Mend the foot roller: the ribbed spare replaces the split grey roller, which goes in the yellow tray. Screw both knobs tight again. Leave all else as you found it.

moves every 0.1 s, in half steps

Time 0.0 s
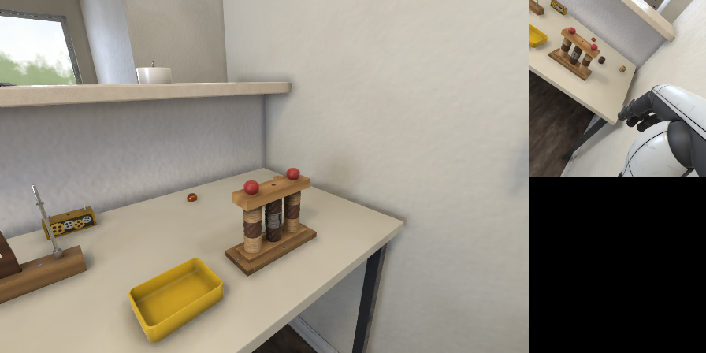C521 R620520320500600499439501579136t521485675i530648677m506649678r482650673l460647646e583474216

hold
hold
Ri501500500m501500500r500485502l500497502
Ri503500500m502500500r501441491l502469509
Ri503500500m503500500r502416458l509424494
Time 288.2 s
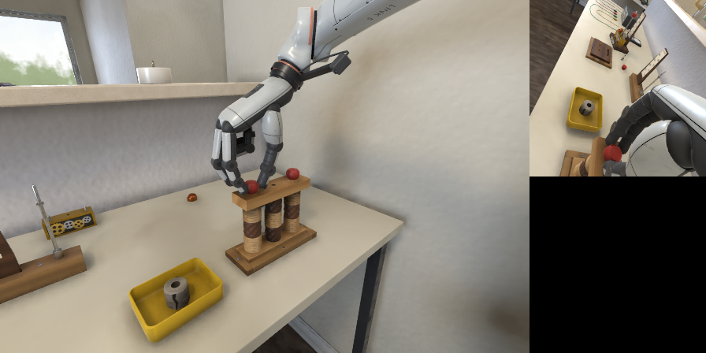C521 R493548357502600499405501468020t520546677i534587678m509587678r486557586l470557578e565470278

R500496498502578504500m500493497r499501496l500501497
R500496498502570502500
R500496498504566501500r499501497l500501498
R498496498504560501500
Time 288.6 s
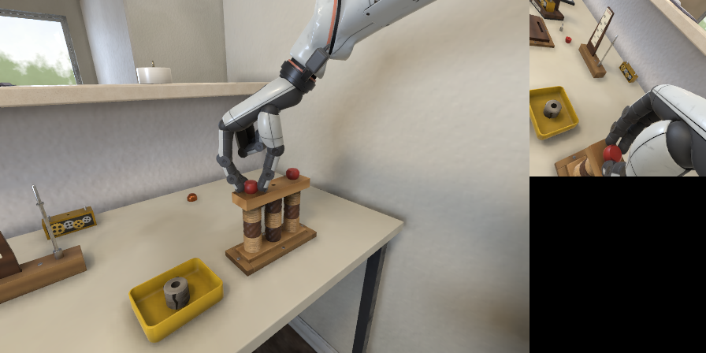C521 R493548357501600498405501532020t521546677i534587678m509587678r486558582l469558574e572469262

R500496498504554501500
R500496498502550502500r500502499l500501499
R500496498502548500500
R498496498502548500500
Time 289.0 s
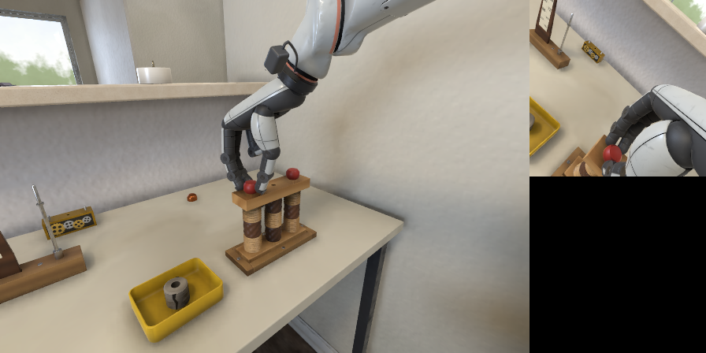C521 R493548357500600499424501565020t521546677i534587678m509587678r486560580l469560573e577470254

R498496500502548500500r500502499
R498496500502548500500
R498498500502548500500
R498498500502550500500
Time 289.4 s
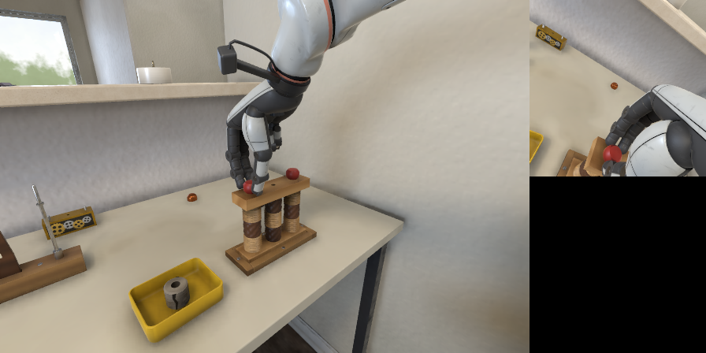C521 R492548357499600499453501588020t521546677i534587678m509587678r486561579l469560572e580470253

R498498500502554498500
R498498500502558498500
R498498502502560498500
R498498502500572498500
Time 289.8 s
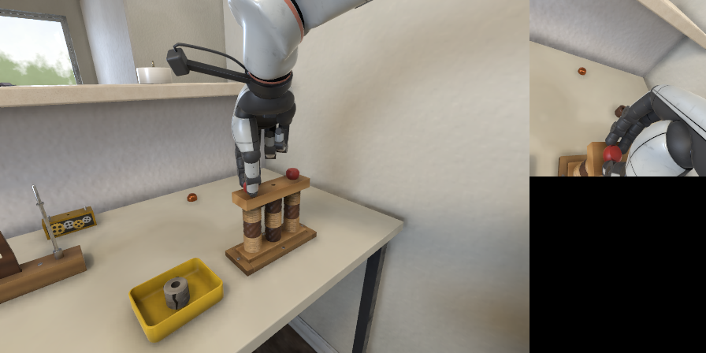C521 R492548357499600500494500600020t521546677i534587678m509587678r486561579l469560572e578470258

R500498502500588498500
R500498502500598498500
R501498504500602498500
R501500504498604498500
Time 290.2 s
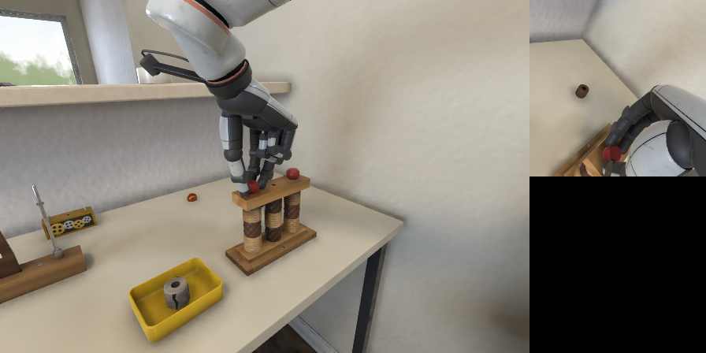C521 R492548357499600501561500579020t521546677i534587678m509587677r486561579l469560572e562470270

R500500502498604498500
R502500502498602496500
R502500502498600496500
R502500502496584499500
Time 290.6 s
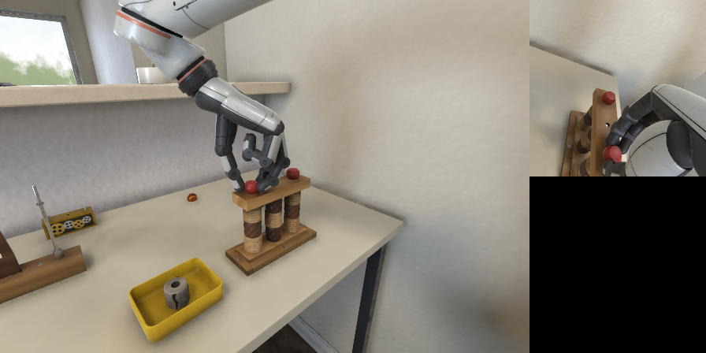C521 R492548357500600501599500513020t521546677i534587678m509587678r486561579l469560572e543476285

R502500500498564500500t505518495
R502500500498538500500
R502500500498516500500
hold
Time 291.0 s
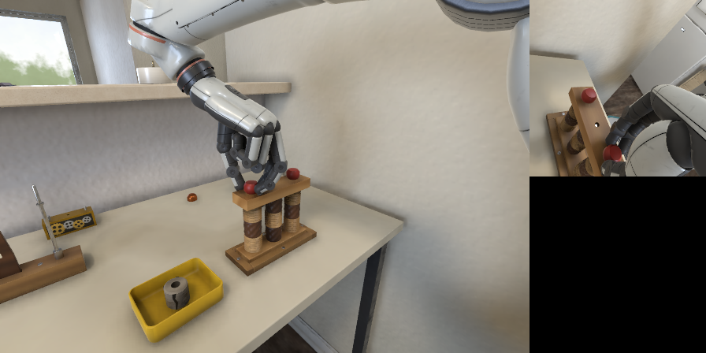C521 R492548357500600501598500482020t522546677i534587678m509587677r486561579l469560572e538480292

hold
hold
R502498500500498500500t503516495m500494497
R502496500500494500500t501507498i499496499m500497499
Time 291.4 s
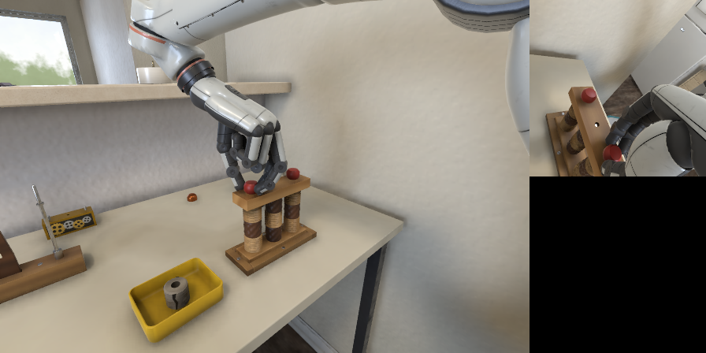C521 R492548357500600500598500483020t522546677i534587678m509587677r486561579l469560572e538480292

R504496498500476500500t500499500i500501500m500501500
R504498498500454500500
R504496498500430500500t500499500i500502500m500502500
R504496498502412500500t500499500i500502500m500502500
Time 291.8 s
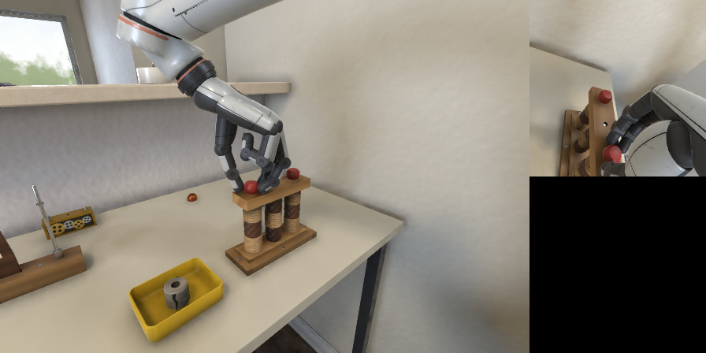C521 R493548357501600499597500524025t522543677i534590678m509589678r486561579l469560572e542476285

R504496498502400502500t500497500i500504500m500504500
R504496498502398502500t499495500i500504500m500504500r500498506l501497504
R504494499502398502500t499496499r500498505l500498504
R502494500502398502500t499499499m500502500r500497509l501497508
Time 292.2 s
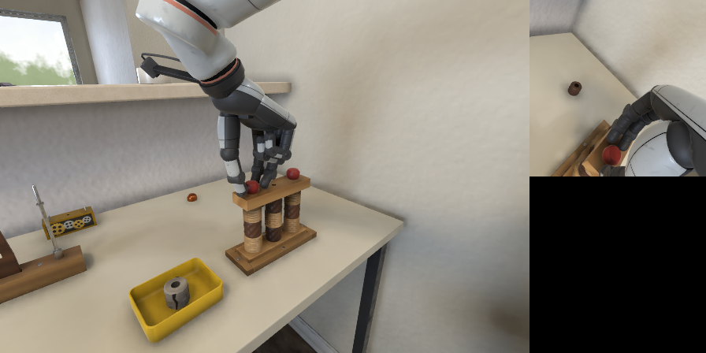C521 R493548357501600499561500579033t522539677i534594678m509593678r486559584l469557575e561470271

R504496499502400502500t500501500r500499506l501499504
R504496499502402504500r500500505
R504496499502412504500r500500503l500500502
R502496500502430504500r500500503
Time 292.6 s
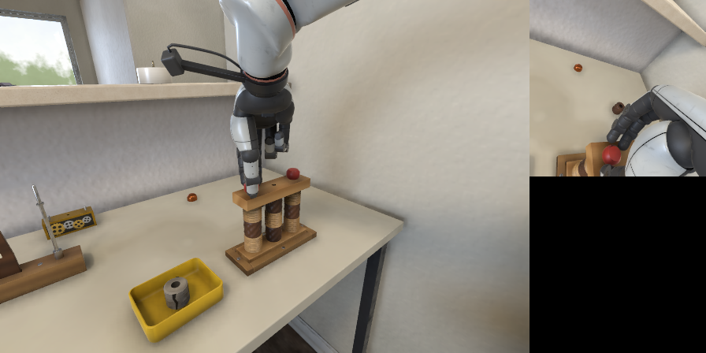C521 R493548357501600499486501599033t522540677i534594678m509594678r486558591l469556581e577469258

R502496502502442504500l500500502
R504496501502448504500r500499502l501500502
R504496501501450504500l501500502
R502496502500452502500r500499501l501500502
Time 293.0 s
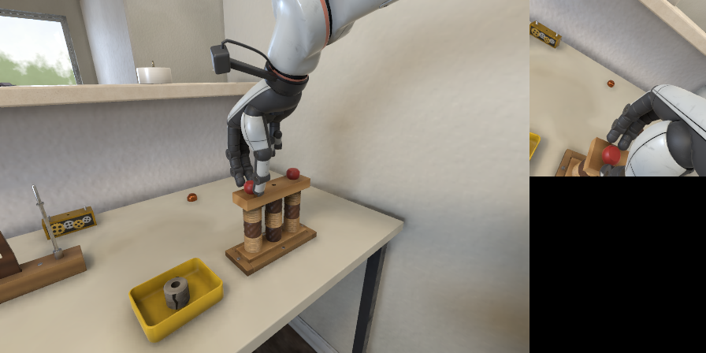C521 R493548357501600499452501588033t522540677i534594678m509594678r486557593l470556583e580470253

R502498502500452502500
R502500500500454502500
R502498502500454502500
R500498502500452502500
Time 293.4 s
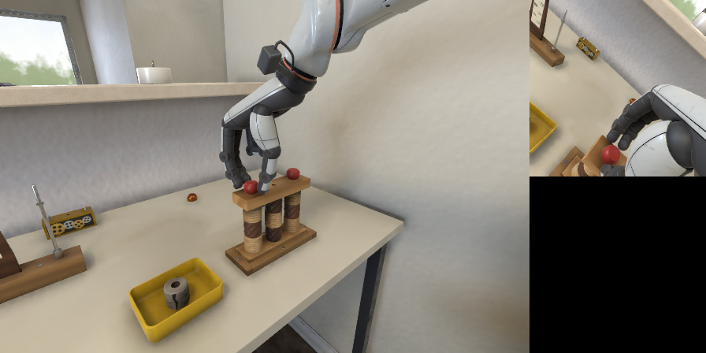C521 R493547357501600500421501562033t522540677i534594678m509594678r486557593l470556584e577470254

R500498502498450502500
R500500502498448502500
R500498502498448502500
R500498500498442500500
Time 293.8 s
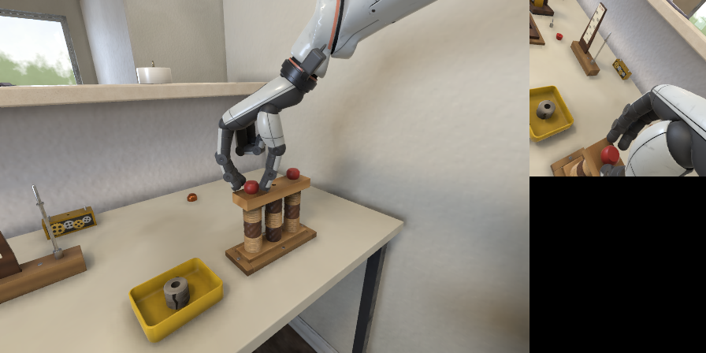C521 R493547358500600501405500531033t522540677i534594678m509594678r486557593l470556584e572469261

R500500500498434500500
R500500500498428500500
R502500500498422500500
R502500500498414500500
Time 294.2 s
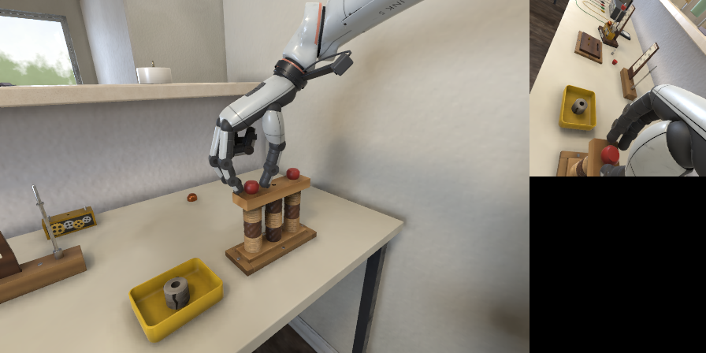C521 R492547357500600502403500478033t522540677i534594678m509594678r486557593l470556584e566470276

R500500500496416499500
R500500500496432497500
R502500498496450499500
R502500498496476499500
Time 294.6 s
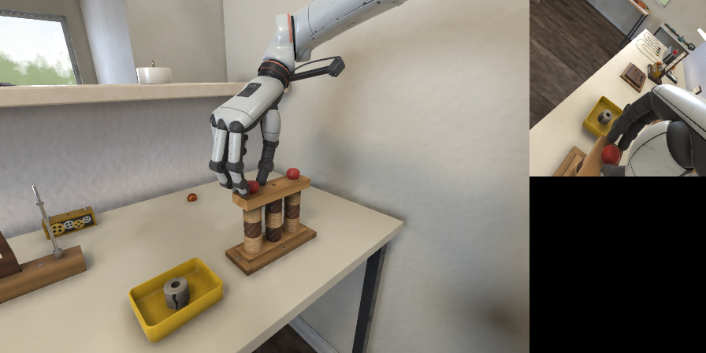C521 R492547358499600501428500430033t522540677i534594678m509594678r486557593l470556584e558474291

hold
R502498498498500498500
hold
Rt500505500i500494500m500496500
R502500500500502500500
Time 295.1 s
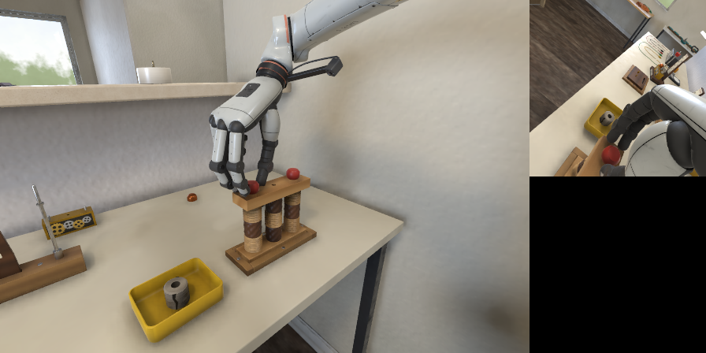C521 R492547357500600499429500430031t522541677i534593679m509593678r486557593l470556584e557475292

Rt500505500i500493500m500495501
R502498498500502500500t500500499i500493499m500495500
R502498498500504500500t500499500i500498500m500495500
Ri500500499m500494499
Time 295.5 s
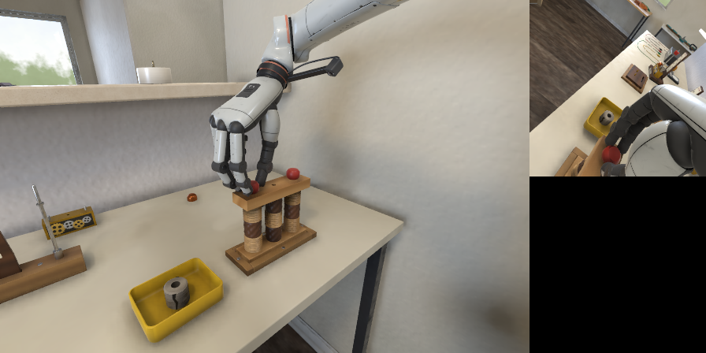C521 R492548357500600499427500431023t521542677i534587679m509587678r486557593l470556584e557475292

R504498498500516500500t500503499i499497499m500499499
R504500498500550500500t501513497i499491498m500495498r500501498l500500498
R504498498500578500500t502522494i498488497m500492496r500500496l500500496
R504496498502586502500t503526492i497486496m499488495r500500496l501500496
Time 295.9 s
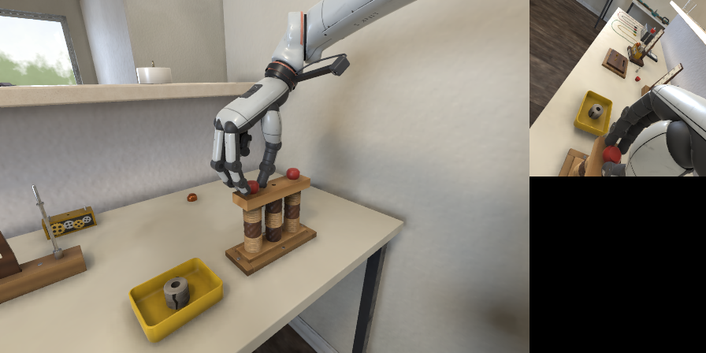C521 R493548357501600499409500459020t521544676i534585678m509586678r486557591l470556582e562472283

R502498498502584502500r499500496l501501496
R501496496502580502500t504526492i497485495m499487495r499500496l501501497
R501496496502576502500r500501496l501501497
R502496498504566501500r500501496l500501497
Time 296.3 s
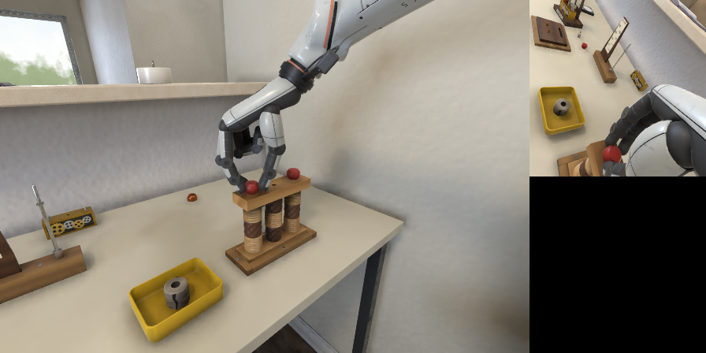C521 R493548357501600498402501518019t521545676i534585678m508585678r486557586l470557578e570469265

R500496498504560501500
R500498498502556502500r500501496l500501497
R499498496502552500500
R499498496502550500500r500501497l500501497
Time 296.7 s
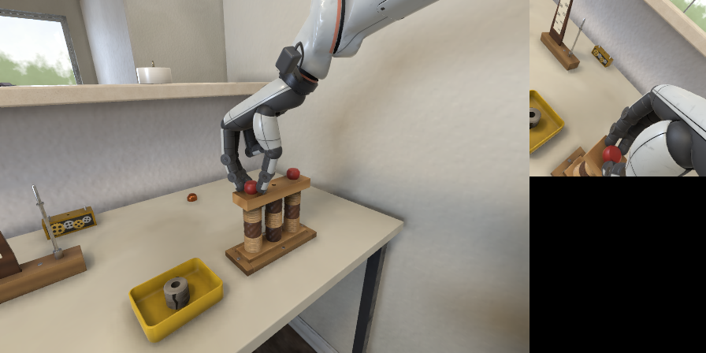C521 R493548357500600499418501558019t521545676i534585678m508585678r486558582l470558574e576470256

R500498498502548500500r499502498
R500498498502546500500
R500498498502544500500
R502498500502540500500r500502499
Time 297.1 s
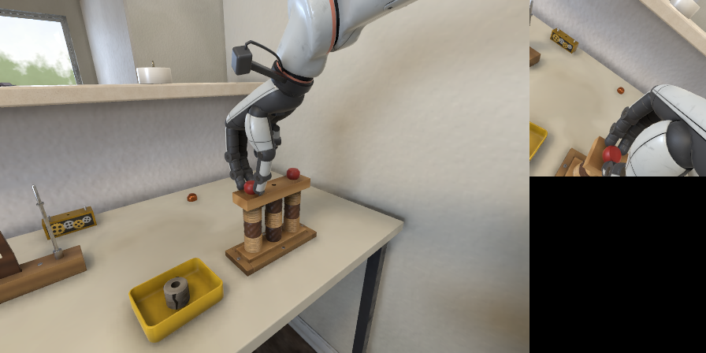C521 R493548357500600499443501582019t521545676i534585678m508585678r486560580l469559572e579470253

R500498500502536500500
R500498500500536500500
R500498498500536498500
R500498500500536498500
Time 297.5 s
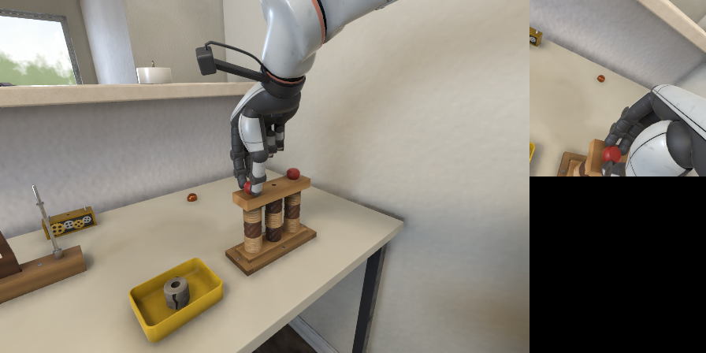C521 R493548357499600499468500595019t521545676i534585678m508585678r486561579l469559572e580470254

R500498500500536500500
R500498500502534500500
R500498500502534498500
R500498500500536498500
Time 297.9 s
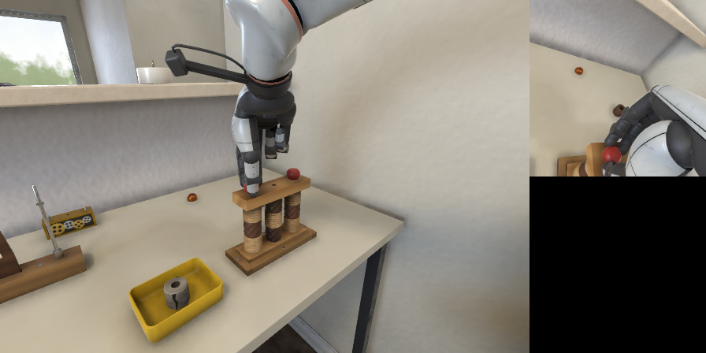C521 R493548357499600500491500600019t521545676i534585678m508585678r486561579l469559572e578470258

R502498500500536498500
R502498500500536498500
R502498498500536500500
R500498500498534500500
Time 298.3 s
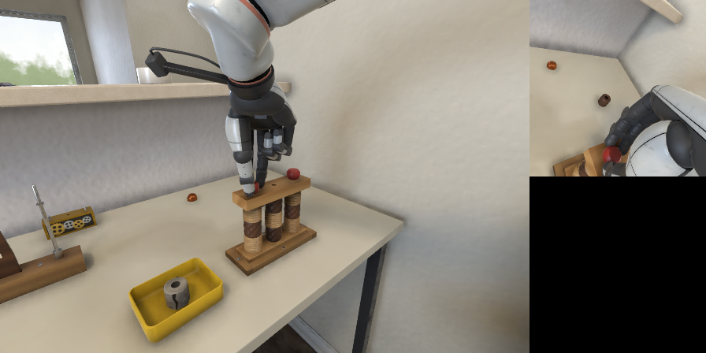C521 R493548357499600501519499598019t520545676i534585678m508585678r486561579l469559572e573469262

R500500500498534498500t505522493i497487495m500490495
R502500500500536498500t505518495i498489496m500492496
R502498498500530498500
R502500498498520500500t506521494i497488496m500490496
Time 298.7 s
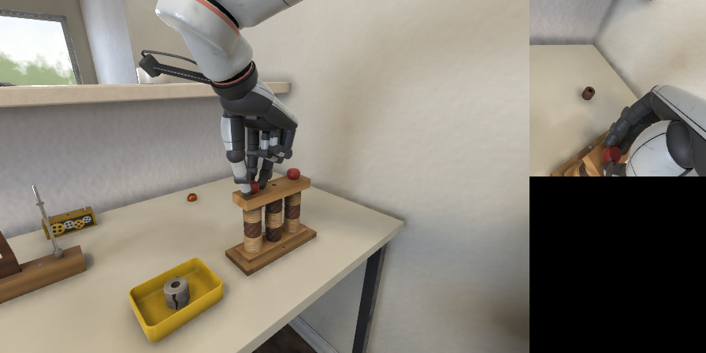C521 R493548357500600501546499589019t519545676i535585678m508586678r486561579l469559572e567469267

R502500500498514500500t507523493i497487496m500488495
R502498500500512498500t508526491i496485495m500487494
R502500500500512498500t508526492
R502498500500496502500
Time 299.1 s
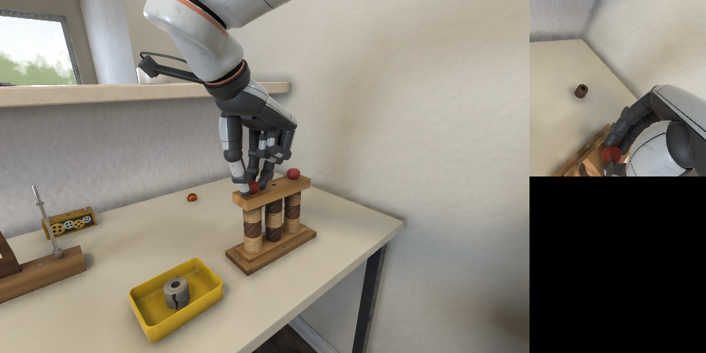C521 R492548357500600501553500585019t519545676i535585678m508586678r486561579l469559572e564469269

Rt509525492
hold
hold
hold
R502498500500518500500
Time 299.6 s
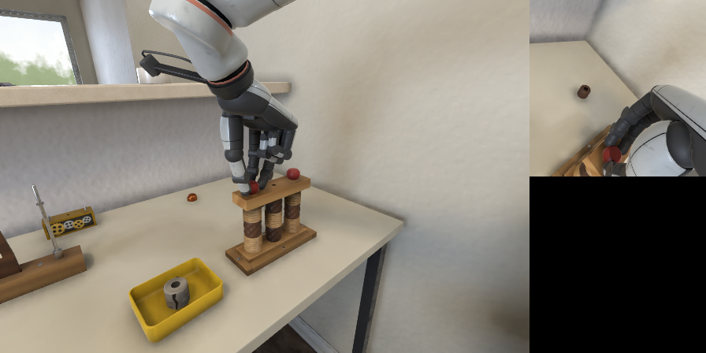C521 R493548357499600500551500586019t520545676i534585678m508585678r486561579l469559572e565469268

R502498500500534500500
R500498500500526498500
hold
hold
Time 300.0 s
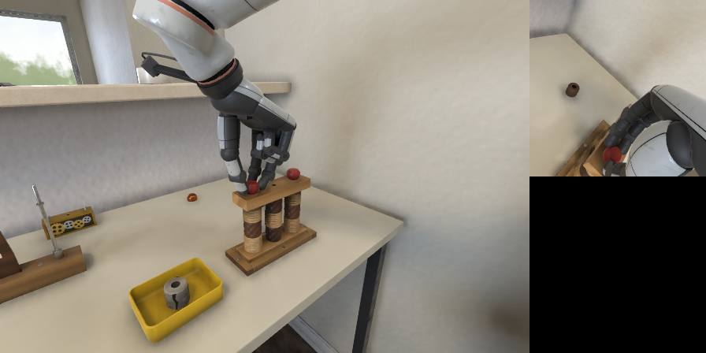C521 R492548357499600501564500577019t521545676i534584678m508586678r486561579l469559572e561470271

R504498499500522500500
R502498500500542500500
R500498500500550500500t509526492
R502498500498550500500
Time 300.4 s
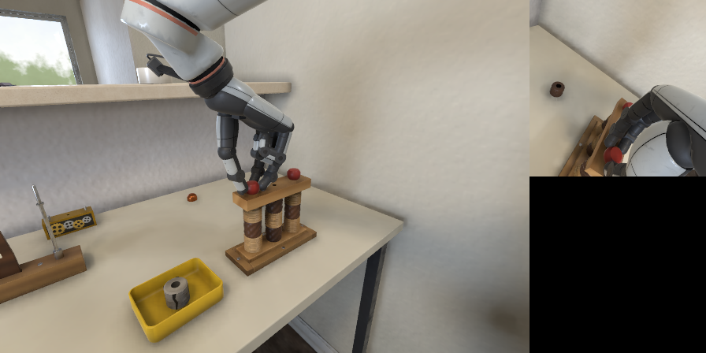C521 R492548357499600501581500559019t518545676i534584678m509587678r486561579l469559572e554471275

R502500498498550500500
R502500498498546500500t512526491
R502502498498528498500
Rt505522492m499483493
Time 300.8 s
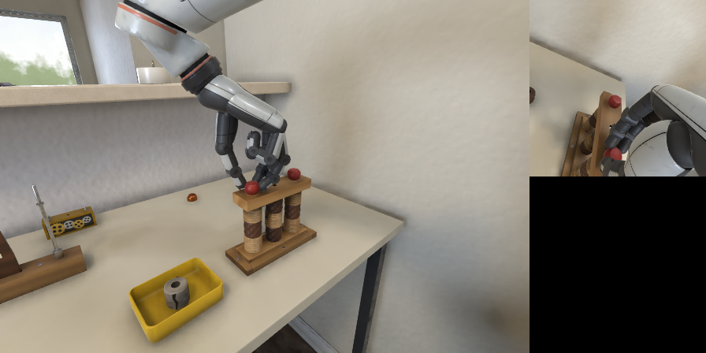C521 R493547358499600501594501533015t526548675i533582678m509588678r486561579l469559572e547474281

R501506496498502498500t499518494
Rt493506499i499495498
R499508494498504500500t491506499l500500501
R499510494498520500500i500497499r500499501
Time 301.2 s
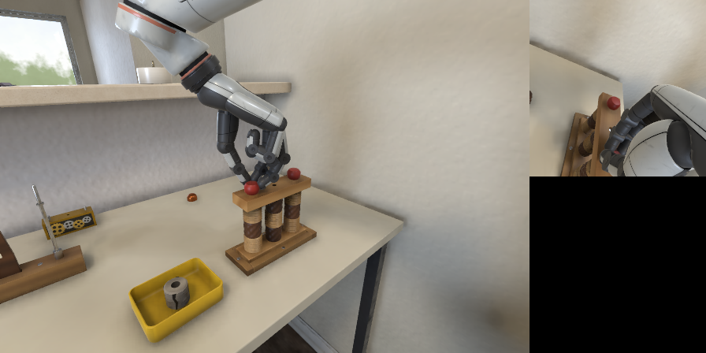C521 R493546358499600501595500530002t532557673i532576676m508584677r486561580l469559572e546474282

R499510494498536500500t490507498i500496499m500486495l501500501
R497510494498542500500t490502499i500498500m500489496
R497512494498544498500t490498500i500502501m500492497r500499502l501499502
R497512494496546499500t491495501i501505501m500495498r500499503l501499503
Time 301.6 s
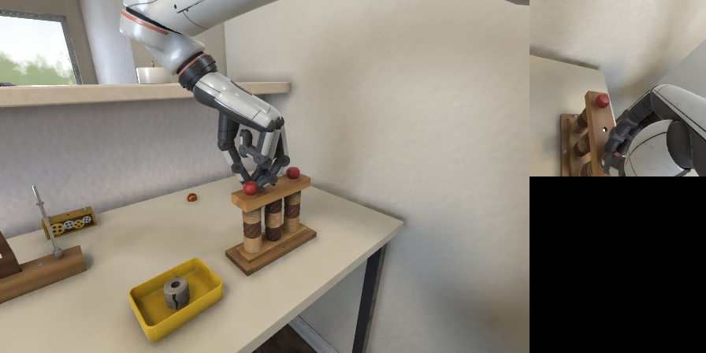C521 R493546358500600503600500500005t527553674i532574676m509584677r486560581l469559573e541478287

R497512492496542501500t495498500i501505501m500497499r500498505l501498504
R497514492496526501500t496500500r500499504l501499504
R499512494r500499504
Rm499495499l500500502
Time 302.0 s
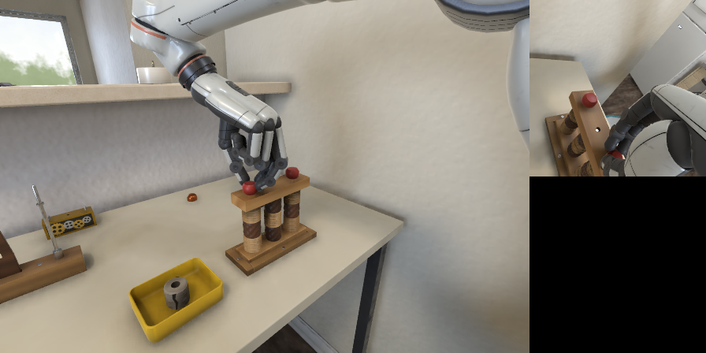C521 R493546358500600502598500479010t526551675i533579677m509586678r486559587l470557578e538480292

R497510494498500500500
hold
R502498500500500500500
hold
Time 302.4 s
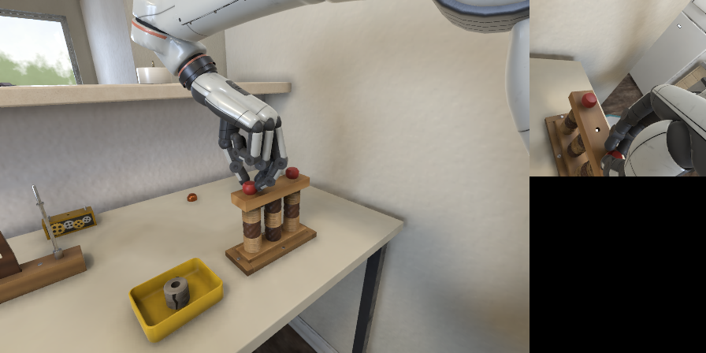C521 R493546358500600502598500479010t526551675i533579677m509586678r486558588l469557579e538480292

hold
Rt498502500m500496499l501499501
R502498500500500500500
hold
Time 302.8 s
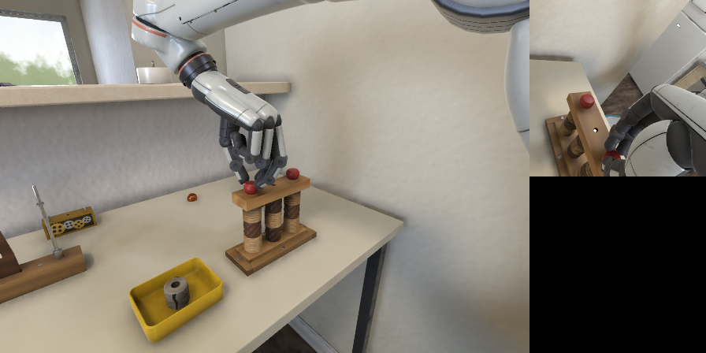C521 R493545359500600502598500478011t524550676i533579677m509585678r486558588l470556580e538480292

R502500498t498503499
hold
hold
R502498500500500500500
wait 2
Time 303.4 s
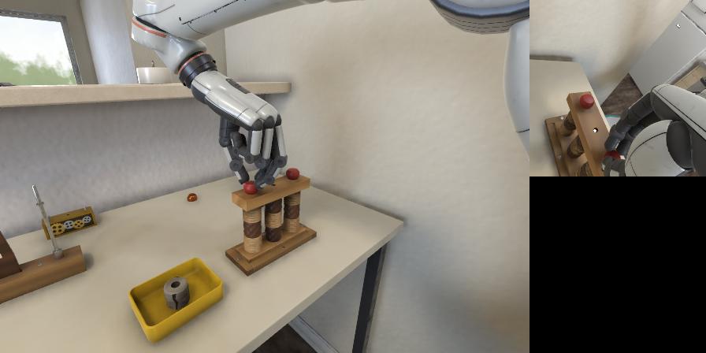C521 R493545359500600502598500478010t524550675i533579677m509585678r486558588l470556580e538480292

hold
R501508494498498500500t499502499m500498499
R499516490496492501500t500501500m500499500
R497514490496474501500t500499500i500501500m500501500
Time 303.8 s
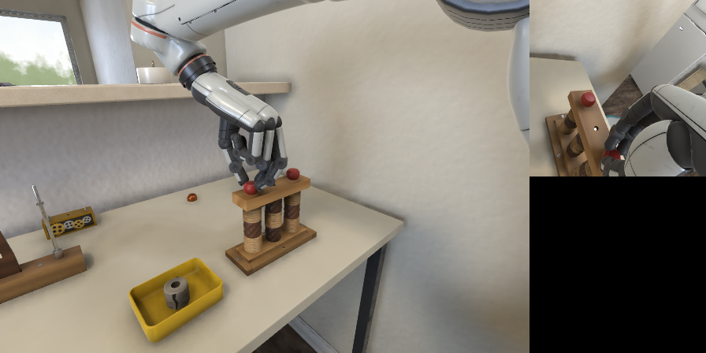C521 R493546358500600501598500481012t526549675i533579677m509585678r486558588l470556580e538480292

R499512492498452500500t498499500i500502500m500502500
R501510494498430500500t498499500i500502500m500503500
R501508494500414500500t498499499i500502500m500503500
R501504494500404500500t496494500i500509500m500508500r500500502l500500501
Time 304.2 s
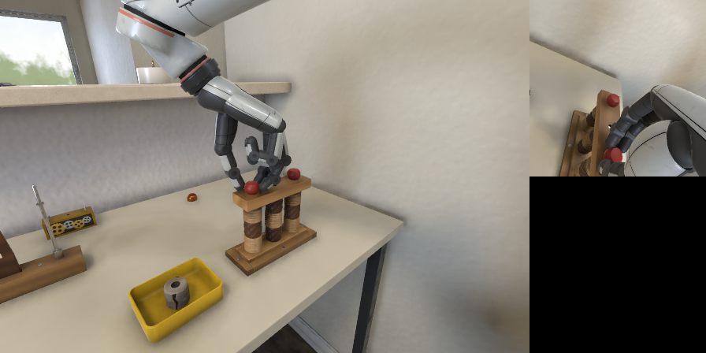C521 R493548357500600499593500538022t526544676i534584677m509590678r486558588l470556580e546475282

R503500496502400500500t495493500i500511500r500500503l500500503
R504496499502398502500t495493501i500511501
R504494499502398502500i500504501m500500499r500500503l500500502
R502494500502398502500t499501501i500500501m500499500l501500502
